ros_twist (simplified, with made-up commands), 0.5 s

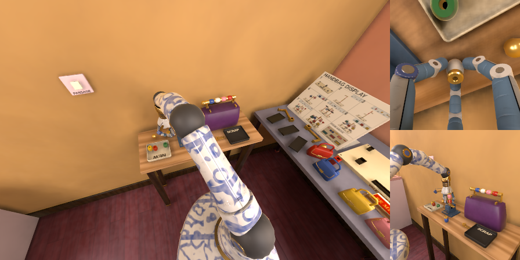R 559 301 21, 1 1 -100, 69 72 1, 25, tips 0 -21 146, 18 11 146, -17 11 147. Camera 18 150 674, 66 -1 -76, -1 -100 0

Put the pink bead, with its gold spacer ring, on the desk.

twist: {linear: {x: 0.000, y: 0.000, z: 0.024}, angular: {x: 0.00, y: 0.00, z: 0.02}}
gripper: {position: 0.037}
thumb: {thumb_x: 0.000, thumb_y: -0.010, thumb_z: 0.001}
index: {index_x: 0.011, index_y: 0.007, index_z: 0.001}
middle: {middle_x: -0.014, middle_y: 0.007, middle_z: 0.001}
